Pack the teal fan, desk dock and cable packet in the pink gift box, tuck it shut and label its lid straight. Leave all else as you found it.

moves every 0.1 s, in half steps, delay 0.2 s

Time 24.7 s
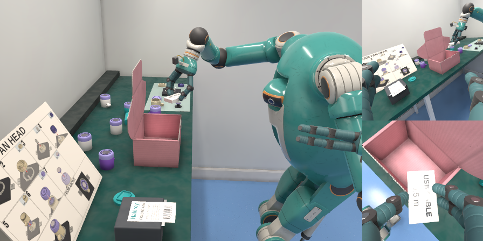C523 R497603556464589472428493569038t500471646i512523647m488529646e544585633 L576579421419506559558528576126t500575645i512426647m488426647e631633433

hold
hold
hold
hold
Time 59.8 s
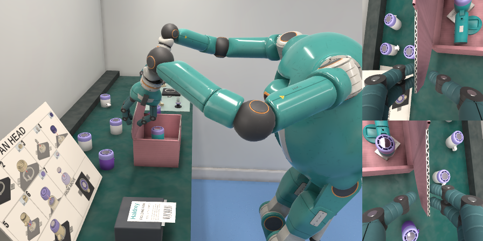C523 R468603579465588470406466510013t500484645i512515646m488515647e547574639 L467606492467588534594534501011t500515646i512487647m488487646e542574427

Rt500505500m500495500 Lt500495500i500505500m500504500
Rt500505500i500496500m500495500 Lt500495500i500505500m500504500
Rt500505500i500495500m500495500 Lt500495500i500500499m500504500
Rt500505500m500495500 Lt500500499i500500499m500505500
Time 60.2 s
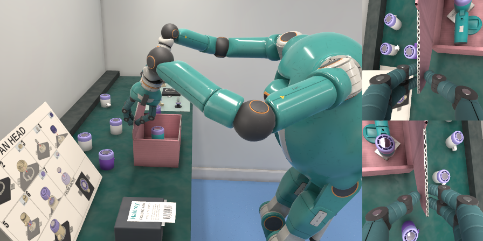C523 R468603580465588470407466510005t500489645i512511646m488510647e547574639 L467606492467588534594534501002t500510646i512491647m488490646e542574427

Rt500499500i500495500m500499500 Lt500497499i500503499m500501500
Rt500502499i500499500m500497499 Lt500492496i500509497m500505497
Rt500508496i500495497m500493496 Lt500486493i500512496m500509495
Rt500514493i500492496m500489495 Lt500484492i500513495m500511494
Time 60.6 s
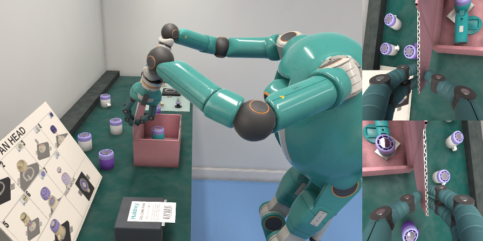C523 R468603580465588470407466510001t500490646i512508647m488508647e547574639 L467606492467588534594534501000t500509646i512491647m488492647e542574427

Rt500516492i500490495m500488494 Lt500485493
Lt500486493
R506500499498508496500 L506500499502490495500
R514502498496522491500 L514502502504478489500
R522502494491532486500 L521504503507470486500
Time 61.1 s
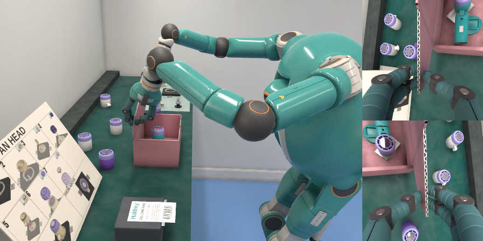C523 R468603579465589470406467512000t500492645i512507646m488507647e547574639 L468606492468589533594533504000t500507645i512492647m488493646e542574427

R525502493491536484500 L526504504509466485500
R524502491491536484500 L528504507510464484500
R524502489489536485500 L526504508511464482500
R524504485486536484500 L523504511512464483500
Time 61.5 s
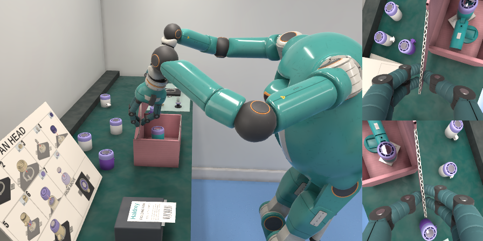C523 R473604579467591473410479537000t500492645i512507646m488508647e547574640 L473606493470590530593521529000t500507645i512493646m488492646e543575426

R523502483484536485500e501516497 L523504516513464485500
R522502481484536485500 L523504516515464484500
R521502479483536488500 L524504518516466486500
R520500477482536489500 L522504519518466487500e503520501
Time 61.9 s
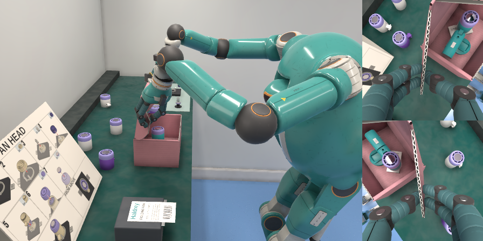C523 R478604576470591472422493562000t500492645i512507646m488508646e548576640 L478607495473591531583507555000t500508645i512493646m488492646e543576425

R518502476482536489500 L520504519518466487500
R515502475481534491500 L516504521519466489500
R512500474480534494500 L515502522520466491500
R512502474480536494500 L515504524520466491500
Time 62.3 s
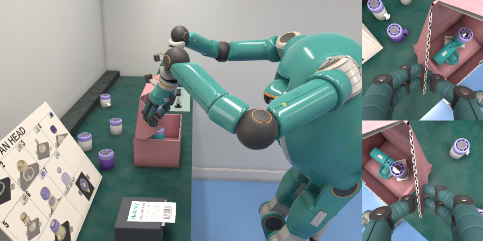C523 R482605571469590468441508580000t500492645i512507646m488507646e548579640 L482607499472590535566491574000t500508645i512493646m488493645e544580425

R512502474480536494500 L514504525520466491500
R508502474478534495500 L512504525522466494500m500509497
R505500473479534497500 L510504526522466496500
R505500473479534498500 L507504525522466496500
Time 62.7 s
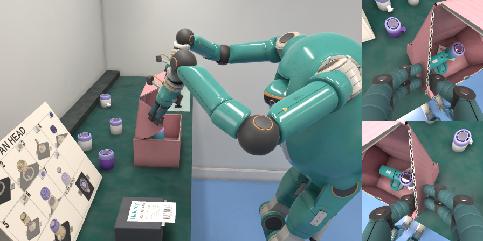C523 R484605566464586463464524590000t500492645i512507646m488507646e550583641 L485608504468586540544476587000t500508646i512493646m488493645e546584425

R505502473481532502500 L507504525519468498500
R504504476485528505500 L506504523516472501500
R504504480489526505500 L507506521513476505500
R509508485492518512500 L510512513508482512500
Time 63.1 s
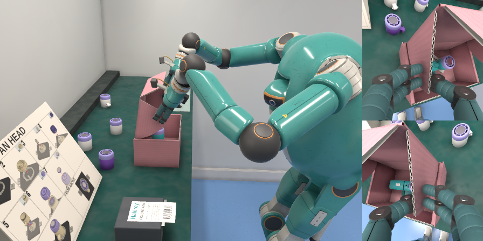C523 R485606561455581462486536592000t500491646i512507646m488507646e551588640 L486608509459581542522464591000t500509646i512493646m488493645e547588426

R514516491496510520500 L514518507505490520500
R518522496497502523500 L517522503505498524500
R519522498501498526500m500489496 L518524501503502525500
R518524501503496525500 L515526500501506526500
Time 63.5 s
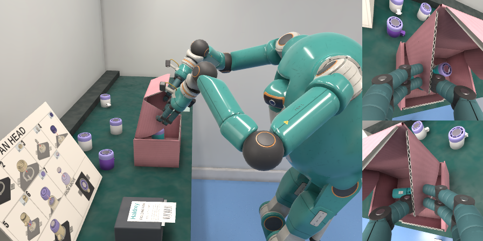C523 R487609559442573464491538592000t500491646i512507646m488507646e554593641 L488611511445573541517462591000t500509646i512493646m488493645e551594424

R516524501503492525500 L514526498499508527500
R512526503503490525500 L513526494496508526500
R513526505505490526500 L511528495496510526500
R511526506505490524500 L511526495497510523500m500507497
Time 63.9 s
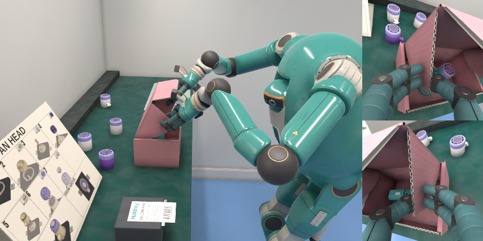C523 R490613559430562464481533592000t500491646i512508646m488507646e562600645 L491616510434562542527467590000t500509646i512493646m488493645e559600419

R511524504504490522500 L511524495497508521500
R507518501503494516500 L508518498499506516500
L503508501499504507500
hold
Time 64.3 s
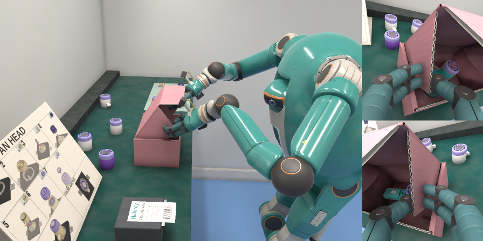C523 R492617560423552462472527592000t500491646i512508646m488507646e569605648 L493620509427552545536473590000t500509646i512493646m488493645e567605416

R500502500
Rt500515492i500491497m500491497
Rt500507497i500496499m500496499
R503500501t500499500i500501500m500501500
Rt500498500i500502500m500502500
R503500501t500497500i500503500m500503500
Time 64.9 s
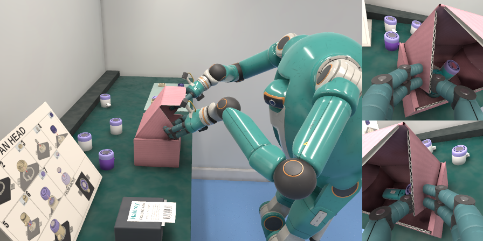C523 R492618560423551462472526592000t500490646i512508646m488507646e570605648 L493620509427551545536474589000t500509646i512493646m488493645e567606416

R503500503t500497500i500504500m500504500 L500502500
R504498505t500491499i500510500m500510500
R518488510t500484499i500519500m500519499
R534478517t500477500i500524501m500525499 L501502502500502500500t500483491m500506498
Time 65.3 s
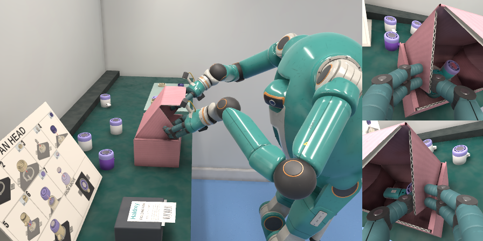C523 R493617560423551461471526592008t500487646i512512646m488511647e570605649 L493620509427551545536474589000t500509646i512493646m488493645e567605416

R543466546t500474500i500528501m500531499
R544458577t500479500i500520500m500522500
R535464581m500512500
R522476567
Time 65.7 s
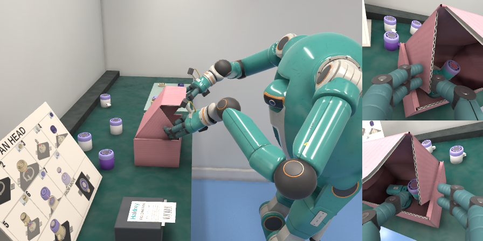C523 R500612568423551461471526592060t500462646i512538647m488539646e578597659 L494621509427551545537474589000t500509646i512493646m488493645e567606416

R510486541
hold
R499498503
L498500501
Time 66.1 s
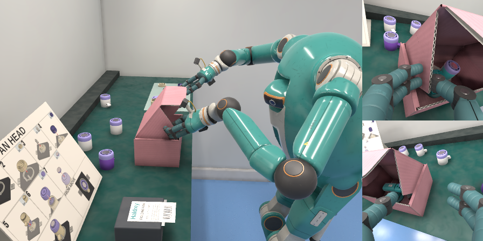C523 R505607580423551461471526592076t500453646i512546646m488546646e587587666 L494620509427551545537474589000t500509646i512493646m488493645e567605416

R498500501
hold
hold
R498502501
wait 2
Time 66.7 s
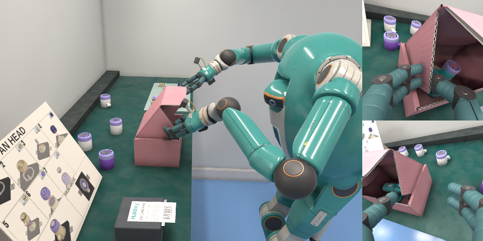C523 R505607580423551461471526592076t500453646i512546646m488546646e587587666 L494620509427551545537474589000t500509646i512493646m488493645e567605416

R500478496508486494500
R499456489516472488500
R500436485524462485500
R501430482527454481500
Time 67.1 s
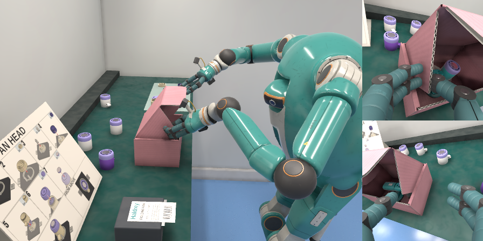C523 R505604579427555458465523591076t500453646i512546646m488546646e584578667 L494620509427551545537474589000t500509646i512493646m488493645e567605416

R497426479528450479500
R493430475528446479500
R484444465523442478500
R475460461521440479500
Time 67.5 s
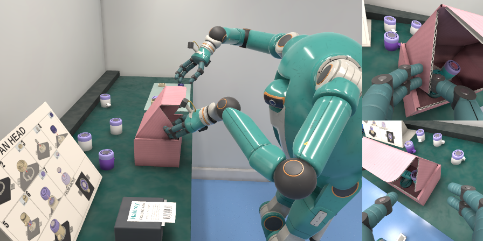C523 R505589575451572451439512578076t500453646i512546646m488546646e572564663 L494620509427551545537474589000t500509646i512493646m488493645e567605416

R464480455517438479500 Li500511495m500505499
R453496451515438480500
R445514448511442482500
R444522445508446483500
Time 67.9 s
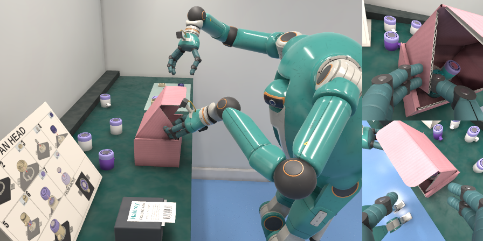C523 R499582566487584448412514546076t500453646i512546646m488546646e550563645 L494620509427551545537474589000t500509646i512493646m488493645e567605416

R448530431506452484500
R455534411506462489500
R467538409504476494500
R484540432502490499500
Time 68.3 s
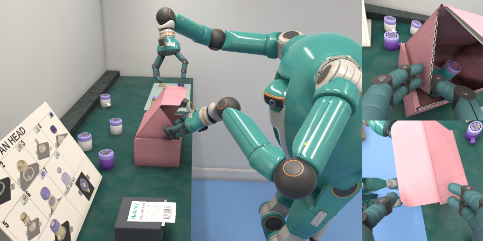C523 R489587552518587454404525510076t500453646i512546646m488546646e534562617 L494620509427552545537474589000t500509646i512493646m488493646e567605416

R494532463
R498516486
hold
hold
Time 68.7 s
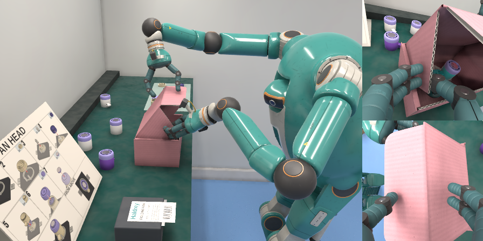C523 R486594539522587457404526503076t500453646i512546646m488546646e531564607 L494620509427552545537474589000t500509646i512493646m488493646e567605416

hold
R501502502500500496500 L500500500t500491496i500505498m500503500
R500506500499500489500 Lt500501500i500501500m500501500
R502510499499500487500 L502500499t500502500i500499500m500499500
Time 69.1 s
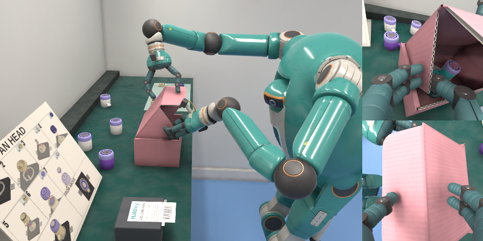C523 R487595539523587457404527503076t500453646i512546646m488546646e531564607 L494620509427552545537474589000t500509646i512493646m488493646e567605416

R504512500499500487500 Lt500502500i500497500m500497500
R506510499 L504498498t500503499i500496500m500495500
R506508499502500499500 L509494496t500508499i500491500m500491500
R506506499502500504500 L523484487t500510499i500488500m500486500
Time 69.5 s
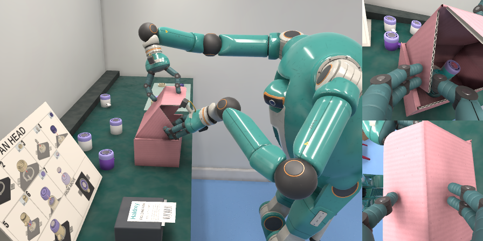C523 R487597539530585456406535503076t500453646i512546646m488546646e531565604 L494620509427551545537474589005t500512646i512491646m488490646e567605416

R507508501501500506500m500499501 L536474472m500490501
R512514501501500511500 L539464442t500504500m500495501
R517520499501500517500 L537460419
R522522499501500522500 L527466424500502500500
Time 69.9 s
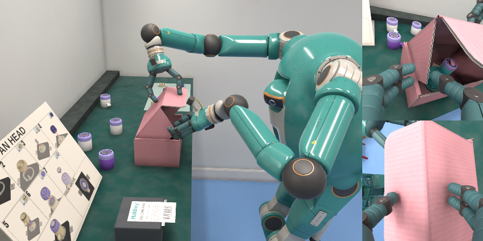C523 R489598539526586457405530503077t500453646i512546646m488547646e532567608 L500615502427551545537474589025t500522645i512480646m488479647e573599408

R522522499500500520500 L514478441
R513516500499500512500m500497500 L503488468
R504508500500500504500 L499496489
hold
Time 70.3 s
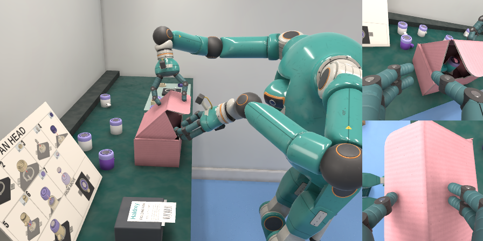C523 R492602539513589457401516504077t500452646i512546646m488548647e534570616 L504610489427551546537473589026t500522645i512479646m488479647e585585398

Rm500497500
R500502500501500502500t500504500i500496500m500499500 L501502497500498500500
R504508500501500517500t500512500i500488500 L503506479509490496500
R508512498502500532500i500488500m500500501 L506510455518478492500
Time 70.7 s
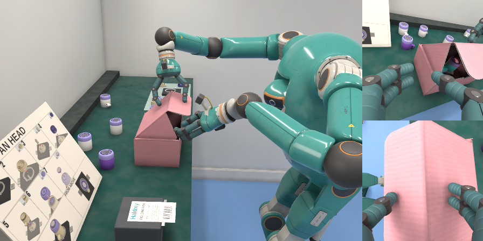C523 R492602539512590457401515504077t500452646i512546646m488547647e534570617 L504610488427551545537473589026t500522645i512479646m488479647e585585398

R506512499502500537500t500511500i500488500m500501500 L508512437527468487500
R503512501501500535500t500510500i500495500 L511516422535460484500
R502512499500500533500t500502500i500497500m500497500 L509518414538456482500
R502512499501498535500t500502499i500496499m500495500 L509518414539456484500e581526498
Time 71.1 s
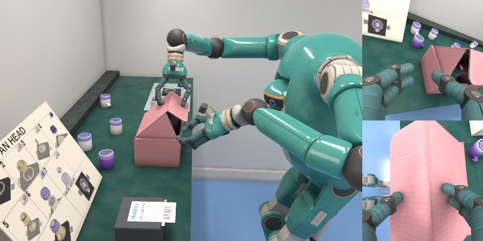C523 R493605539489590458401490504062t500462646i512535647m488547647e538572625 L506612475422550538513454588026t500522645i512479646m488479647e598587395

R500514500502498537500t500504499i500493499m500492500 L509518414540456486500e579532505
R498514501502500539500t500505499 L510518412541456488500e575538514
R498514501502500539500t500505500m500495500 L510518412541456488500e572544517
R498512501502500539500t500505500i500495500m500496500 L511518414540456491500e564544523
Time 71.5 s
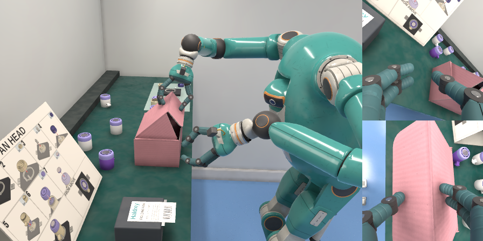C523 R493607538466584459407464503054t500465645i512532646m488541647e541574630 L508616456417550526480431569026t500522645i512479646m488479647e615593396

R496510500502500539500t500505500i500495500m500496500 L508516413541454492500e558546526
R496512500502500539500t500505500i500494500m500496500 L508518413541454494500e552548531
R500516500501500530500t500504499 L509518414540456495500e543544531
R504518500501500522500 L507516420538460496500e533536529
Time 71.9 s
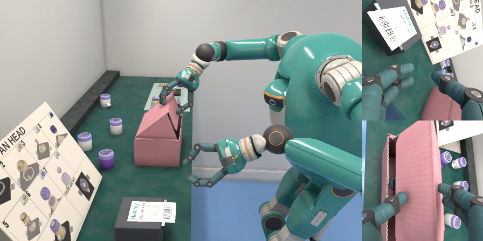C523 R493609538444572460421439502046t500469645i512529646m488537647e544578634 L510620436414549512457417534026t500522645i512479646m488479647e628602401

R506522499501502517500t500504500i500492499m500497500 L506514436531468497500e522528523
R504518500501502517500 L503508454522476499500e512522516
R504520500501500511500 L503506477511486499500
R504514500501500506500t500504499i500493499m500498499
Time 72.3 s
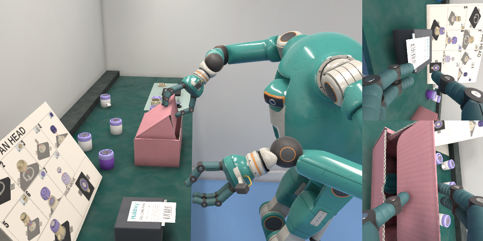C523 R494612538433563460431428502043t500471645i512529647m488534647e546584635 L512623422413550502450413503026t500522645i512479646m488479647e633608406

R503510501t500503499i500494499
R502514499501500502500t500501500i500494499m500501500
Ri500495499
Rt500501500m500502500
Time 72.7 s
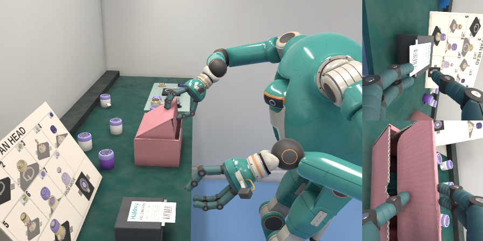C523 R495614538431561460433426502043t500471645i512529647m488532646e547586636 L512623421413550501450413500026t500522645i512479646m488479647e633609407

Rt500501500i500496499m500502500
hold
R498504501501500502500t500501500i500497500
R500510500501500506500t500501500i500499500m500499500
R503516501501502506500t500499500i500501500m500500501
R504512500500502496500t500498500i500501500m500501500
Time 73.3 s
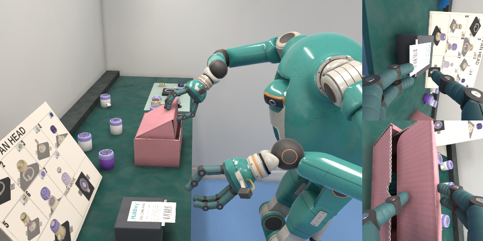C523 R496615538431560460434425502045t500470646i512529647m488535646e548588636 L512623421413550501450413500026t500522645i512479646m488479647e633609407

R504506500500502485500m500498500
R504500500501502478500m500497500
R505502502500500476500
R507500501499500474500m500496500
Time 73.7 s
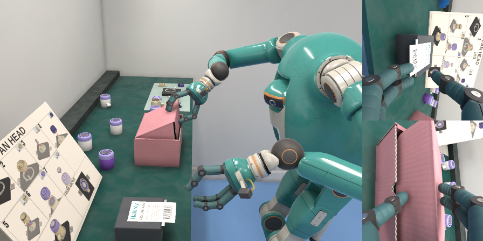C523 R497616538434563460430428503048t500468645i512532647m488535647e547586635 L512623421413550501450413500026t500522645i512479646m488479647e633609407

R510502502499500474500m500495499
R507502501500502476500i500498499m500494499
R505502502500502476500m500493499
R504504500497500475500i500499500m500492499
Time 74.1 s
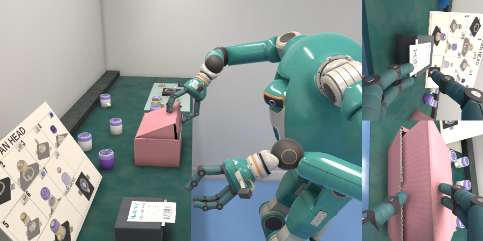C523 R499616539446574460418442503049t500468645i512532647m488536647e545582635 L512623421413550501450413500026t500522645i512479646m488479647e633609407

R504504500497500475500
R504504500500500476500m500491498
R504504498500500476500
R502506499498500477500m500491498
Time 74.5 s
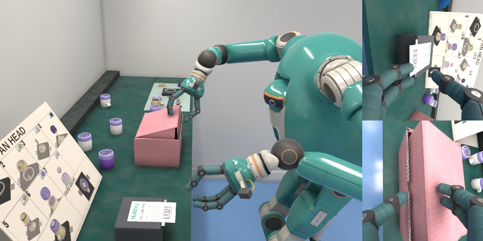C523 R500617539460582459409458504047t500468645i512530647m488535647e544580634 L512623421413550501450413500026t500522645i512479646m488479647e633609407

R502506499497500475500
R503508501499500474500
R502508499500500476500m500495500
R500512500500500476500m500496500
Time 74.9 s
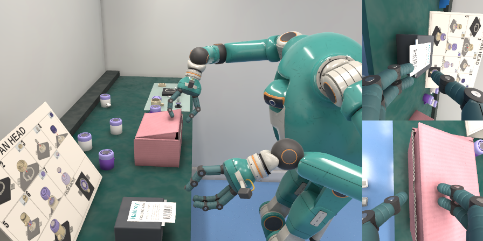C523 R501618539476588458403475504045t500468645i512530647m488530645e542579631 L512623421413550501450413500026t500522645i512479646m488479647e633609407

R500516500498500477500m500497500
R500522500499500483500m500499500
R501524502500500491500m500500501
R503518501
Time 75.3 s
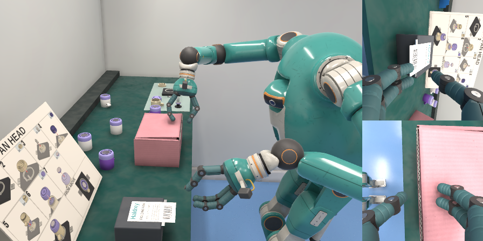C523 R501621539491590458400492504044t500468645i512530647m488528646e541581629 L512623421413550501450413500026t500522645i512479646m488479647e633609407

Rm500501501
Rm500502501
R500510500m500502501
R498506501501502497500t500504500i500495500m500497502 L497506499501500502500m500501500
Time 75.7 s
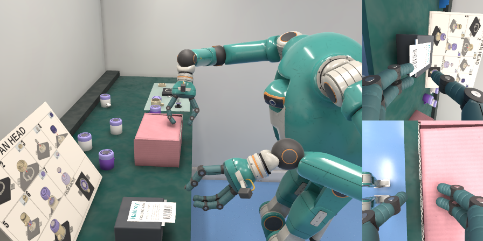C523 R502623539493590458400494504044t500468645i512530647m488528645e541581628 L512623421413550501450413500026t500522645i512479646m488479647e633609407

R495494504499508494500t500512500i500487500m500490502 L488532499500502513500t500496499i500502500m500503499
R490482507498516490500t500512500m500490501 L477558502501502526500t500499500m500501500
R477478513497530484500t500512500i500488500m500488500 L466562502500500529500i500501500
R466480518496544478500t500503499i500497499m500497499 L457552502499500522500
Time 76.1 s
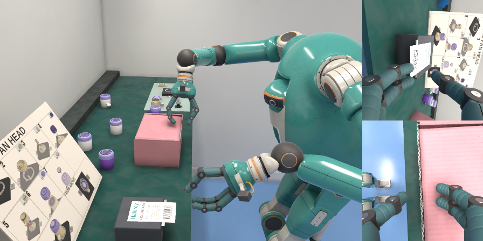C523 R501622539494591458400496508032t500475646i512523647m488524647e541580628 L510628421410544501456410501024t500521645i512479646m488480646e635616412

R462486522495554474500t500507498i500493498m500493498 L455532503500500513500e468542535
R463488524494556472500t500502499i500498499m500498499 L461514501e464530521
R463486524496556471500t500507498i500494498m500495498 L478502499e477514508
R463490524496558471500t500510497i500492498m500492498
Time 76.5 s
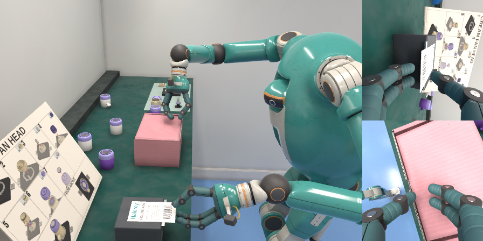C523 R494618543495590457409514540015t500483644i512515646m488516646e541578628 L501636422405530501470405500023t500521645i512480646m488480647e629625420

R462484522496558473500t500499501i500500501m500501501 L500498500
R461490525496556473500t500502500i500498500m500498500
R460488523496556473500t500494503i500505502m500504502
R462488522496556471500
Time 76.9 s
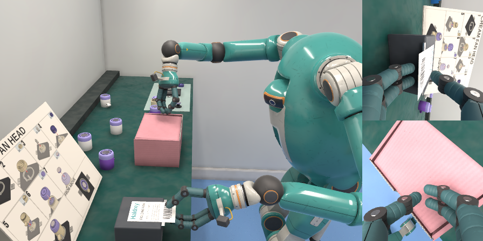C523 R486615548496590456439533572005t500489643i512510645m488512645e539576627 L499637422405531501469405500024t500521645i512480646m488480647e628626420

R464488521495554474500
R464488523495552476500
R472490520497542479500
R479494512498530486500
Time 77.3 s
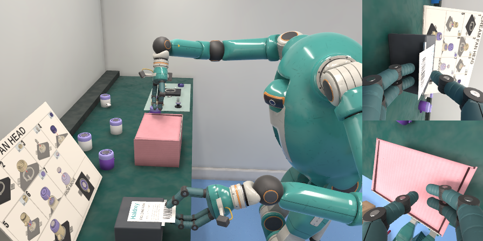C523 R478613553496589454481545587012t500485645i512514647m488514646e538574625 L499637422405531501469405500024t500521645i512480646m488480647e628626420

R489498505498516492500
hold
hold
hold
